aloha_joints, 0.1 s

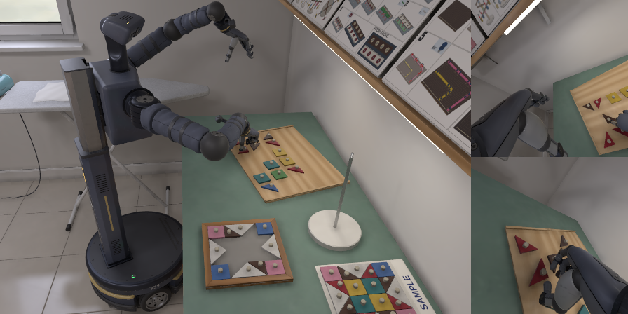R joints 87 71 -101 119 66 -41 25, 496 -242 856, 3 2 -100, 84 54 4, 13, tips 18 27 107, 18 67 108, 7 44 74, -10 40 66, -21 39 59. L joints 118 -1 -74 68 76 -101 67, 539 -90 1218, 0 0 -100, -100 0 0, 96, tips 15 12 123, 21 -106 124, 4 -106 125, -13 -107 122, -28 -104 102. Torso joints 624. Base. Camera -251 -1422 1740, 42 72 -56, 87 -49 2
[2.066, -0.025, -1.297, 1.187, 1.322, -1.768, 1.168, 1.00, 0.015, 0.012, 0.123, 0.021, -0.106, 0.124, 0.004, -0.106, 0.125, -0.013, -0.107, 0.122, -0.028, -0.104, 0.102, 1.514, 1.242, -1.765, 2.079, 1.158, -0.715, 0.432, 0.14, 0.018, 0.027, 0.107, 0.018, 0.067, 0.108, 0.007, 0.044, 0.074, -0.010, 0.040, 0.066, -0.021, 0.039, 0.059, 0.624, 0.000, 0.000, 0.000]

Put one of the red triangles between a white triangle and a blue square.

[2.066, -0.026, -1.297, 1.188, 1.322, -1.768, 1.169, 1.00, 0.015, 0.012, 0.123, 0.021, -0.106, 0.124, 0.004, -0.106, 0.125, -0.013, -0.107, 0.122, -0.028, -0.104, 0.102, 1.503, 1.196, -1.766, 2.044, 1.187, -0.695, 0.379, 0.14, 0.017, 0.027, 0.107, 0.018, 0.067, 0.107, 0.007, 0.044, 0.074, -0.010, 0.040, 0.066, -0.021, 0.039, 0.059, 0.624, 0.000, 0.000, 0.000]
